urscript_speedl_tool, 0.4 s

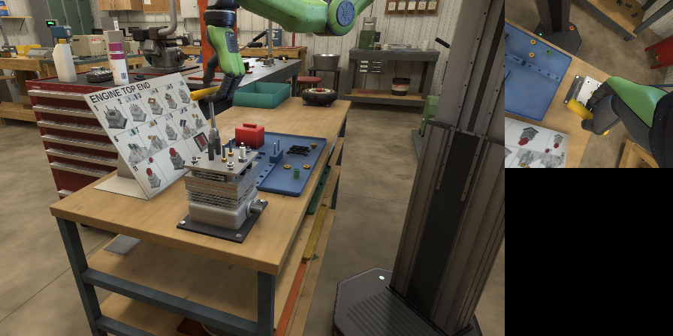R -91 138 710, -55 79 27, 66 61 -45, 14, tips 14 31 124, 20 60 125, 4 60 125, -13 60 122. Base. Camera 1240, 0 42 91, 100 1 0

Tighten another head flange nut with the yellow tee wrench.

speedl(in_tool([-0.013, -0.007, 0.007, -0.03, 0.59, 0.53]), a=5)
rq_move(255)
set_thumb([0.000, 0.000, 0.000])
set_index([0.000, 0.000, 0.000])
set_middle([0.000, 0.000, 0.000])
set_ring([0.000, 0.000, 0.000])
set_base([0.000, 0.000, 0.000])
